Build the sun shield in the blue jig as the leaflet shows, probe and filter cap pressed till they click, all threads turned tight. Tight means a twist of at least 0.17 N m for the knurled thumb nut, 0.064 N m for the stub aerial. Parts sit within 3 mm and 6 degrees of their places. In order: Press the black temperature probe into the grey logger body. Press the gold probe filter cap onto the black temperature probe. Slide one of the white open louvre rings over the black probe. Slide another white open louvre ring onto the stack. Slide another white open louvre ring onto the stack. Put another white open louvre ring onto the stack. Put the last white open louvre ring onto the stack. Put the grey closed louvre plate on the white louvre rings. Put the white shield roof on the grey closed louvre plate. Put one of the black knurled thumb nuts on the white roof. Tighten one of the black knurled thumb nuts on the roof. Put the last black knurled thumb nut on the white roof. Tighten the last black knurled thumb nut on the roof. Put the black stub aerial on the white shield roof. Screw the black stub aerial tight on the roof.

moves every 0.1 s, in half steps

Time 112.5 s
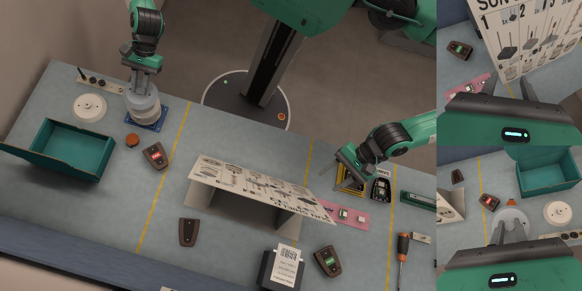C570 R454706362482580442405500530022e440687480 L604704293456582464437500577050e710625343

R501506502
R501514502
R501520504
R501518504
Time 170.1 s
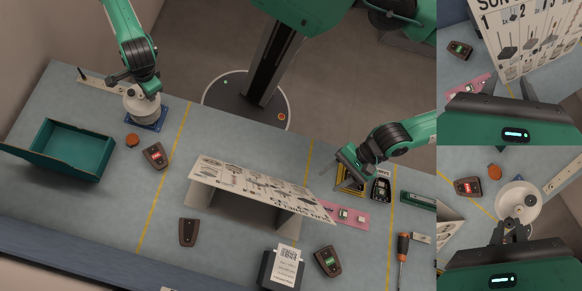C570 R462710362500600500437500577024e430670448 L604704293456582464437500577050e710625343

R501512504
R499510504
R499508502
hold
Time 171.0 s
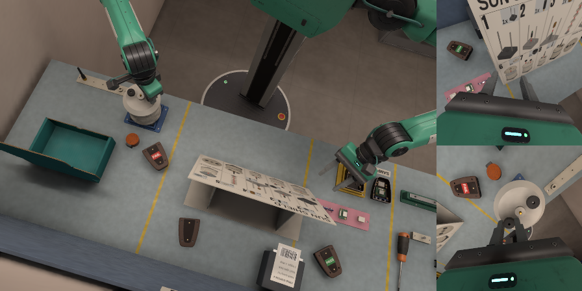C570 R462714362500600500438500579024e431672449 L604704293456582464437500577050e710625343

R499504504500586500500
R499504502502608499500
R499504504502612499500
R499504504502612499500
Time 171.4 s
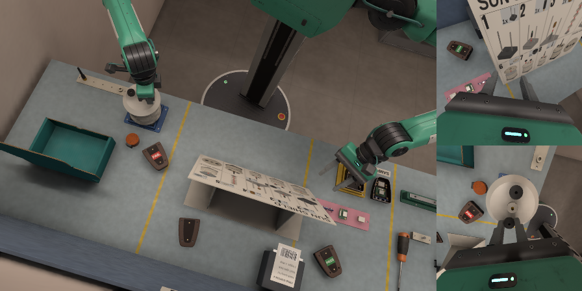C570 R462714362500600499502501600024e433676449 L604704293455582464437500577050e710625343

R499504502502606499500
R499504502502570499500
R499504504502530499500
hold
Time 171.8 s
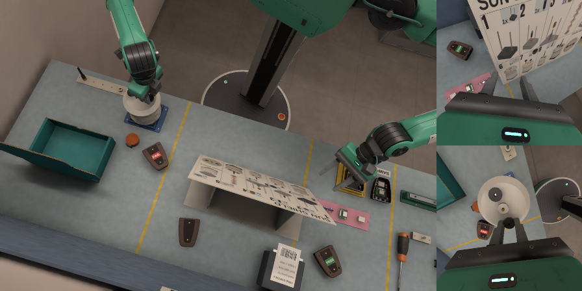C570 R462714362499600499550501586024e435679449 L604704293455582464437500577050e710625343

hold
R499504502500454500510
R499502502500408500507
R499498502500386500500
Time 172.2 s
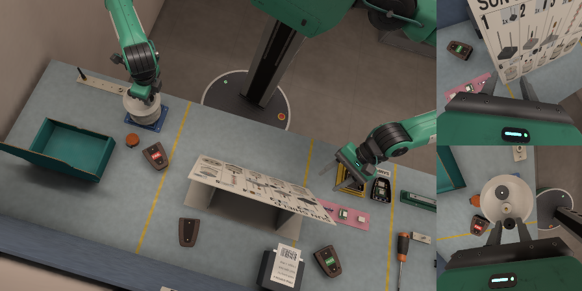C570 R462714362500600500531501595033e434677449 L604704293456582464437500577050e710625343

R501496504500386500500
R501498504498386499500
R501498504498384499500
R499498502498384501500
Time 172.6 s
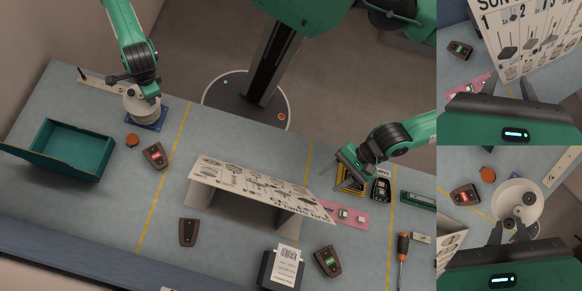C570 R462714362500600500443500582031e431672449 L604704293455582464437500577050e710625343

R501498502498384501500
R501498502498386501500
R501498502498386501500
R499498502498386501500
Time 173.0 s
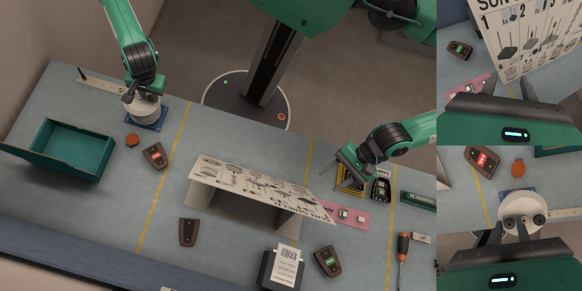C570 R462714362500600500401500513031e429668448 L604704293456582464437500577050e710625343

R501500504498384499500
R501498504498384499500
R499498502498386501500
R499498502498386501500
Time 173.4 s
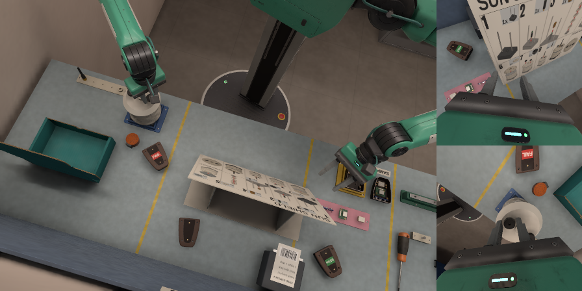C570 R462714362500600500423500436031e428664449 L604704293456582464437500577050e710625343

R501498502500386500500
R501498502500384500500
R501498502498384501500
R501500502498386501500
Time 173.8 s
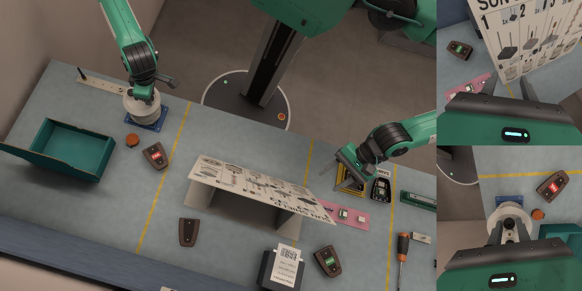C570 R462714362500600500495500400031e427660448 L604704293456582464437500577050e710625343

R501498504498386501500
R499498502498384499500
R499498502499386498500
R499498502500386500500
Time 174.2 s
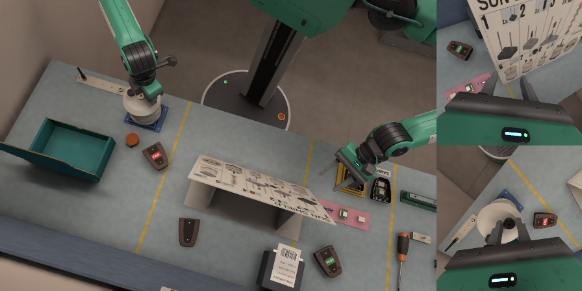C570 R462714362500600500570500429031e426657448 L604704293456582464437500577050e710625343

R501500502498400501469
R501500502498476501500
R501498502500560500500
R501498502502606499500
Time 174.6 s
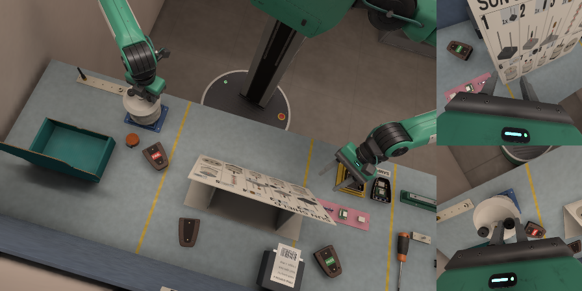C570 R462714362500600500583500444024e426657448 L604704293456582464437500577050e710625343

R501498502502616499500e502508499
R501498504502616499500
R499498504502616499500
R499498504502616499500
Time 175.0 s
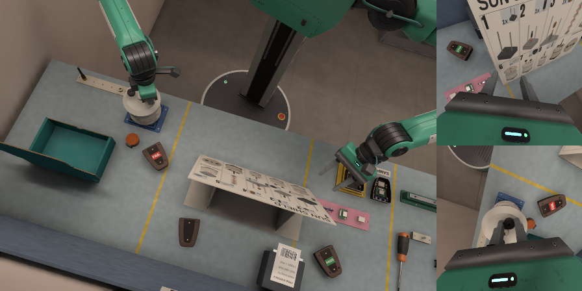C570 R462714362500600499515499401024e426659448 L604704293456582464437500577050e710625343

R501498504502616499500
R501498502502616499500
R501498502504616499500
R501498502504618499500
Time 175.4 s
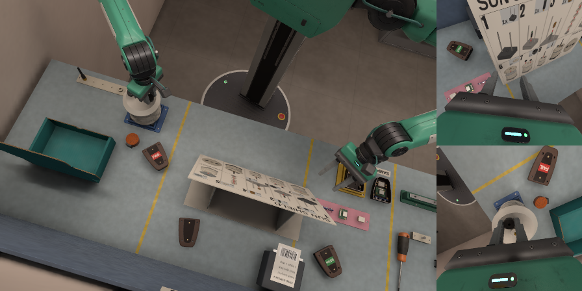C570 R462714362500600499437499423024e427663448 L604704293456582464437500577050e710624343

R501498504502616499500
R501498504502616499500
R501498502501616498500
R501498502501616498500
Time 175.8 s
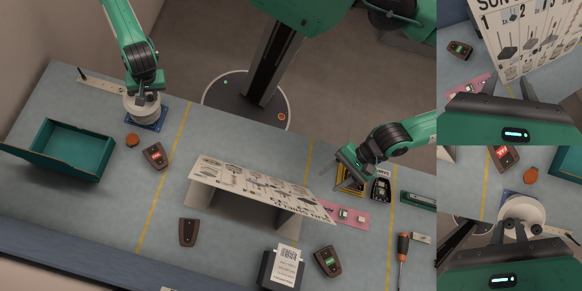C570 R462714362499600500401499485024e429667449 L604704293456582464437500577050e710624343

R501498502501616498500
R501498502501616498500
R501498504502616499500
R501498504502616499500
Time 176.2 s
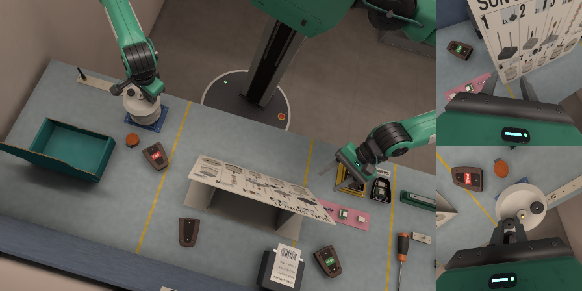C570 R462714362500600500429500571024e431671449 L604704293456582464437500577050e710625343

R501498502502616499500
R499498502502616499500
R499498502502616499500
R499498504502616499500
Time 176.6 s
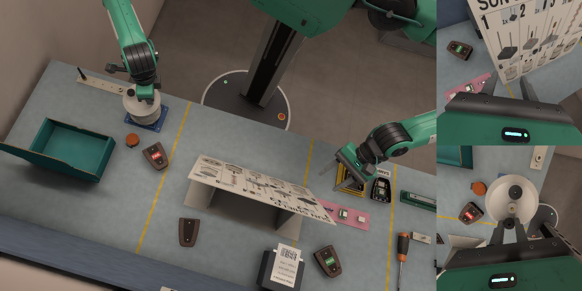C570 R462714362500600500505500600024e433676449 L604704293456582464437500577050e710624343

R499498502502608499500
R499498504502570499500
hold
hold
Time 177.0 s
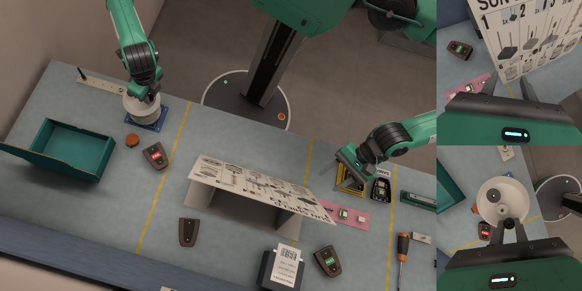C570 R462714362500600499554501584024e435680449 L604704293456582464437500577050e710625343

R501498502
R501498502500492500510
R501498502500454500507
R499498502500412500500
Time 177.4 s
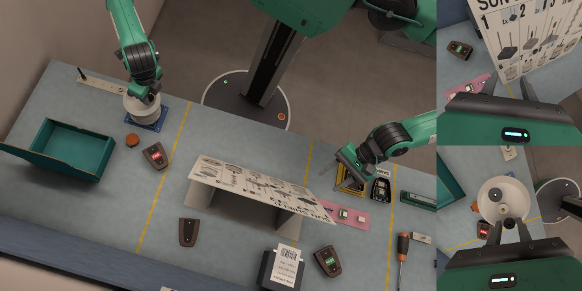C570 R462714362500600500543501591031e435679449 L604704293456582464437500577050e710625343

R499498502500390500500
R501498504498384499500
R501498504498384499500
R501498504498384501500
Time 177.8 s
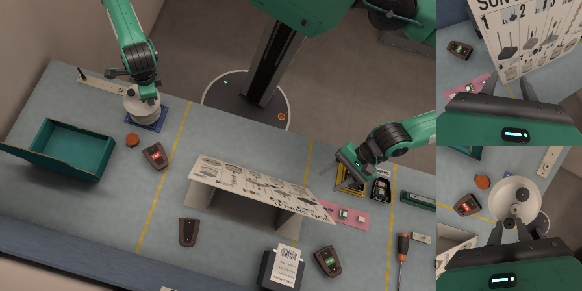C570 R462714362500600500464500593031e432673449 L604704293456582464437500577050e710625343

R501498502498384501500
R501498502498384501500
R501498502498384501500
R501498502498384501500
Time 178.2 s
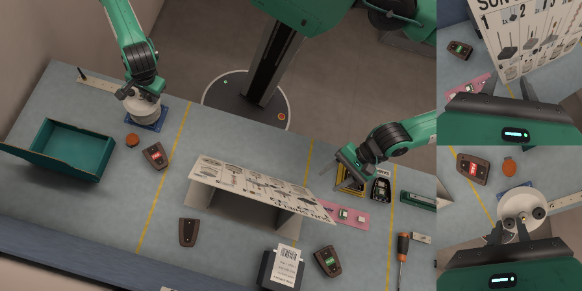C570 R462714362500600500407500536031e430669449 L604704293456582464437500577050e710625343

R499498502498384501500
R499500502498384501500
R501498504498384499500
R501498504500384500500
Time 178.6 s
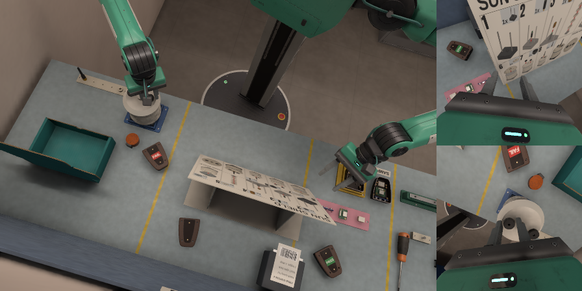C570 R462714362500600500411500455031e428665449 L604704293456582464437500577050e710625343

R501498502498384501500
R501498502498384501500
R499498502498384501500
R499498502500384500500
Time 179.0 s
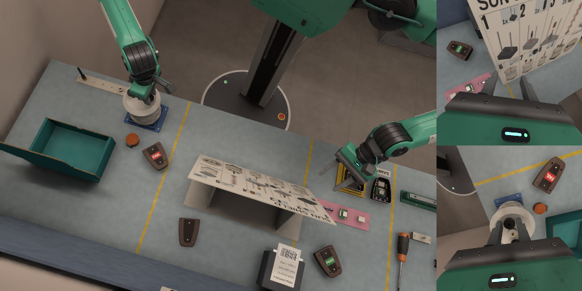C570 R462714362500600500473499404031e427661448 L604704293456582464437500577050e710625343

R501500502500384500500
R501500502498384501500
R501498502498384499500
R499498504499384498500
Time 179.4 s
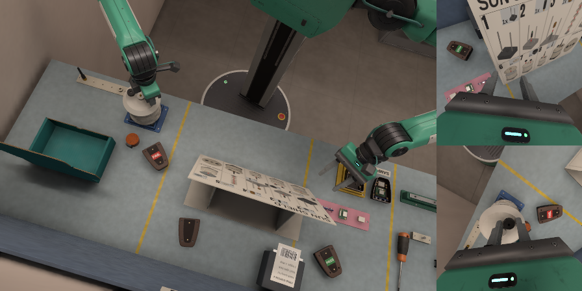C570 R462714362500600500554500416031e426658448 L604704293456582464437500577050e710625343

R499498504500384500500
R501500502498400501469
R501498502498476501500
R501498502500560500500e501502498
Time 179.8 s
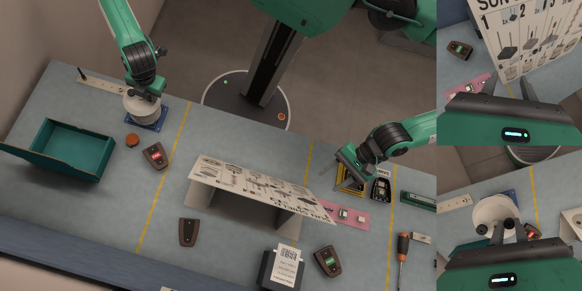C570 R462714362500600500591500459023e426656447 L604704293456582464437500577050e710625343

R499498502502606499500
R499498502502616499500
R499498502502618499500
R501498504502618501500
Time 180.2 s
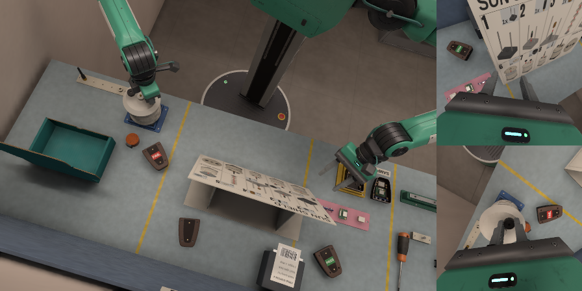C570 R462714362501600500535499406023e426658448 L604704293456582464437500577050e710624343

R501498504502616501500
R501498502502616499500
R501498502502616499500
R501498504502616499500
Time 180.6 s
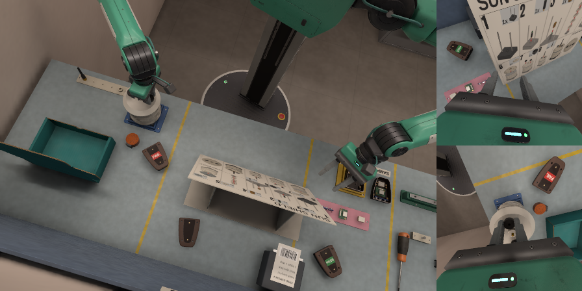C570 R462714362500600500463500407023e427662448 L604704293456582464437500577050e710624343

R501498504502616499500
R499498502502616499500
R499498502501616498500
R501498502501616498500
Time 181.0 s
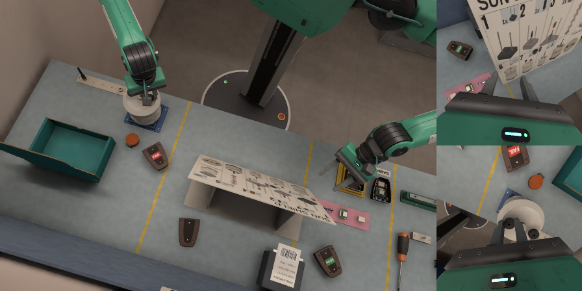C570 R462714362500600500403500475023e429666449 L604704293456582464437500577050e710624343

R501498504502616499500
R501498504502616499500
R499498502500616500500
R501498502500616500500
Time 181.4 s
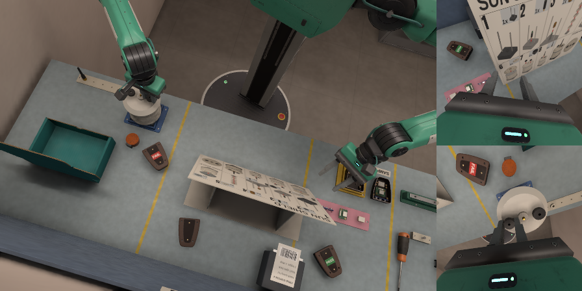C570 R462714362500600500416500555023e430670449 L604704293456582464437500577050e710624343

R501498502502616499500
R501498502502614499500
R499496502502616499500
R499496504502616499500e508518500
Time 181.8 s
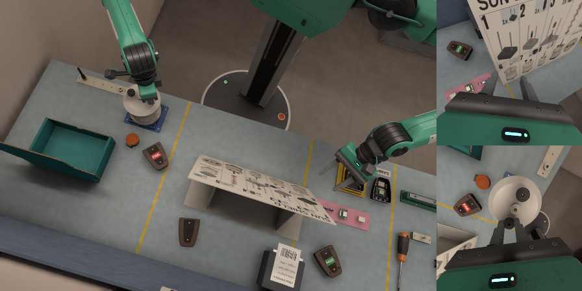C570 R462714362500600500484500599023e433675449 L604704293456582464437500577050e710624343

R499496504502616499500
R501498502502608499500
R501498502502570499500
hold
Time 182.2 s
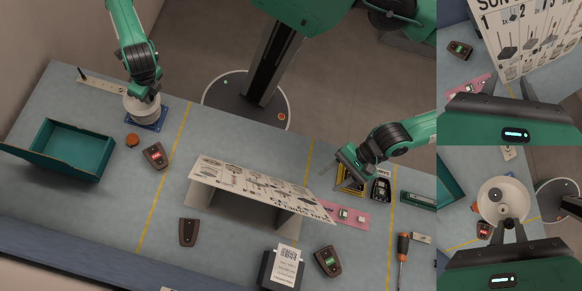C570 R462714362500600500552500585023e435679449 L604704293456582464437500577050e710624343

hold
R501498504500500500500
hold
hold
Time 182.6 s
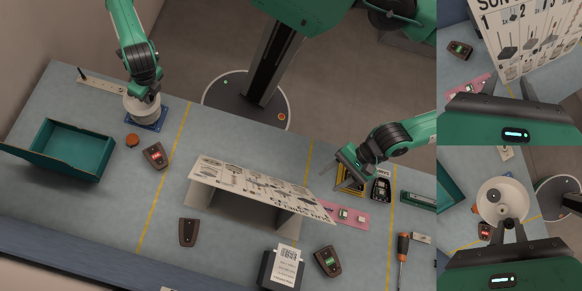C570 R462714362500600500554500584023e435679449 L604704293456582464437500577050e710625343

R499496502
hold
hold
R499494502
hold
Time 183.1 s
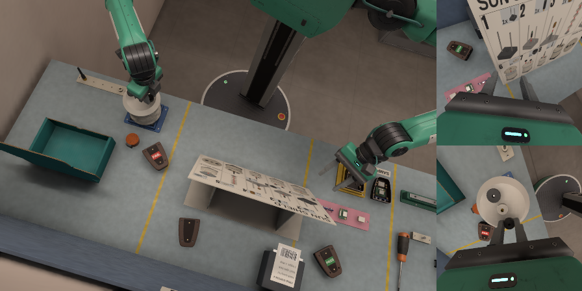C570 R462714362500600500554500584023e435679449 L604704293456582464437500577050e710625343

hold
hold
R501496502498454501510
R501496502498408501508
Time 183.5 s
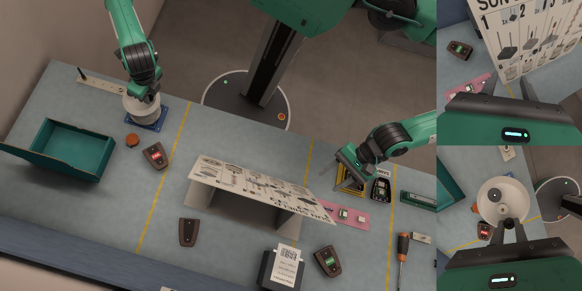C570 R462714362500600500544500590026e434678449 L604704293456582464437500577050e710624343

R501496504498386501500
R501498504498384501500
R499498502498384501500
R499500502500384500500
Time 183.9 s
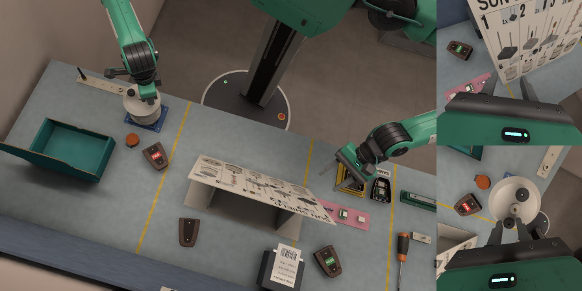C570 R462714362500600500473500596031e431673449 L604704293456582464437500577050e710625343

R501500502498384501500
R501498504498384501500
R501496504498384501500
R501498502498384501500
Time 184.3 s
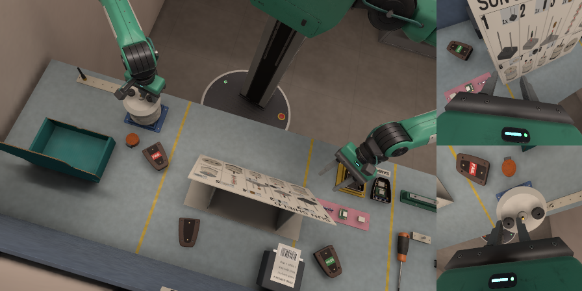C570 R462714362500600500411500545031e429668449 L604704293456582464437500577050e710625343

R499500502498384501500
R499500502498386499500
R501498502499384498500
R501498502498384501500
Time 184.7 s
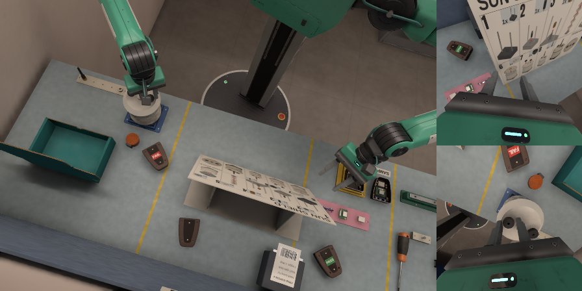C570 R461714362500600500411500455031e428664448 L604704293456582464437500577050e710625343

R501498502498384501500
R501498504498384501500
R501498502498384501500
R501498502498384501500
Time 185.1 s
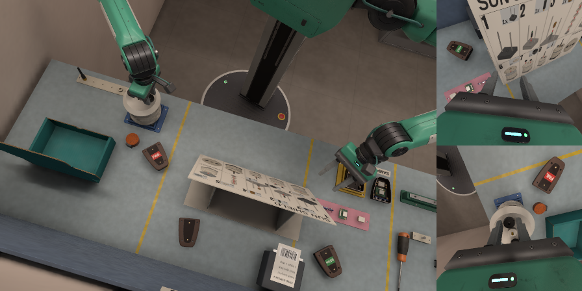C570 R462714362500600500474500404031e427661448 L604704293456582464437500577050e710625343

R499498502500384500500
R499498504500384500500
R499500504498384501500
R501498502498384499500
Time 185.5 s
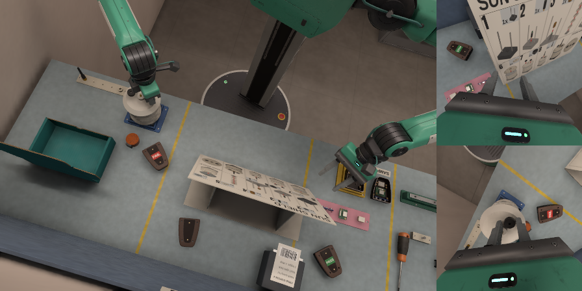C570 R462714362500600500554500416031e426658448 L604704293456582464437500577050e710625343

R501498502498384501500
R501498502500400500469
R499498502500476500500
R499498502500560500500
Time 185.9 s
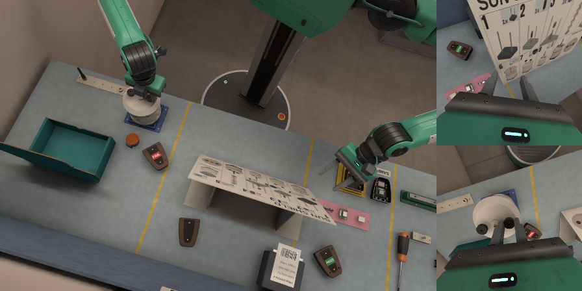C570 R462714362500600500591500459022e426656447 L604704293456582464437500577050e710625343

R499498504500606500500
R499498502502616499500e503508497
R499498502502616499500
R499498502502616499500
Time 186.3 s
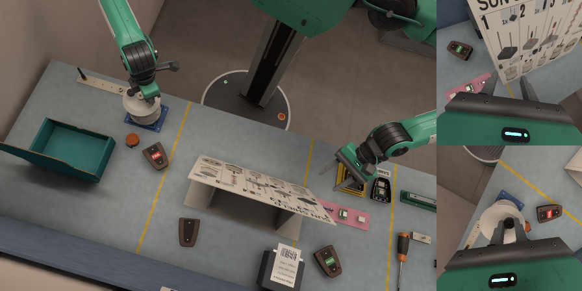C570 R462714362500600500535499406022e426658448 L604703293456582464437500577050e710624343

R499498504502618499500
R501498502502616499500
R501498502502616499500
R499498502502616499500
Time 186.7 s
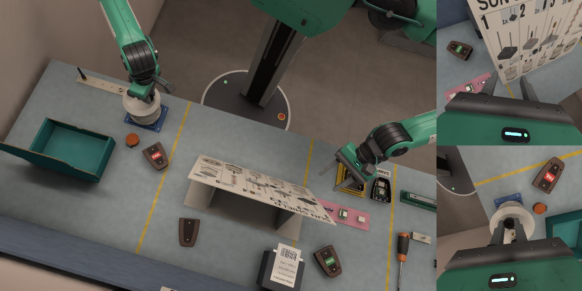C570 R462714362500600499464499407022e427661448 L604704293456582464437500577050e710624343

R499498504502616499500
R501498504502616499500
R501500502502616499500
R501498502502616499500
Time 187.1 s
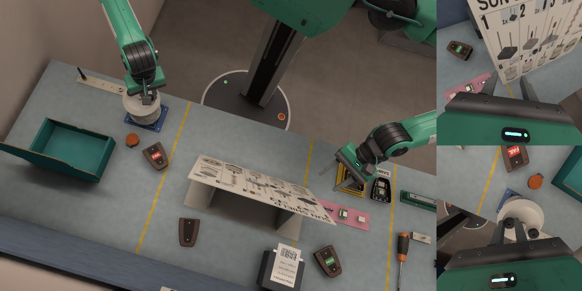C570 R461714362499600500403499474022e428665449 L604704293456582464437500577050e710624343

R501498502501616498500
R499498504501616498500
R501498504502616499500
R501498504502616499500
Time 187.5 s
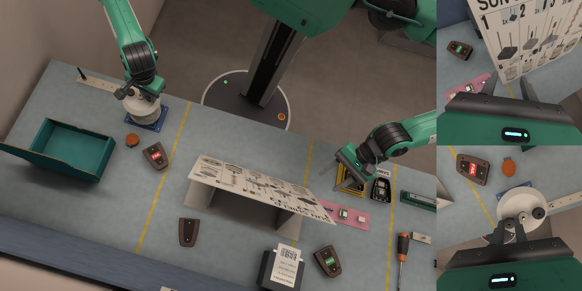C570 R461714362500600500416500555022e430669449 L604704293456582464437500577050e710624343

R501498502500616500500
R499498502502616499500
R499498502502616499500
R499498502502616499500
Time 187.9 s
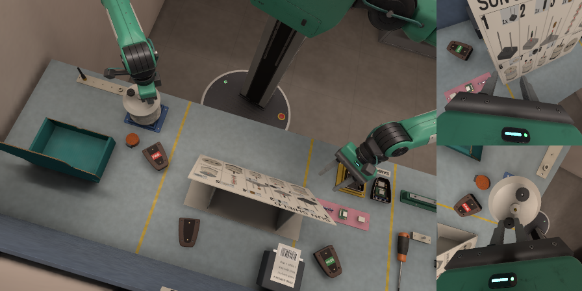C570 R462714362500600500474500596022e432674449 L604704293456582464437500577050e710624343

R499498502502616499500
R501498502502608499500
R501498504502570499500
R501498504500528500500
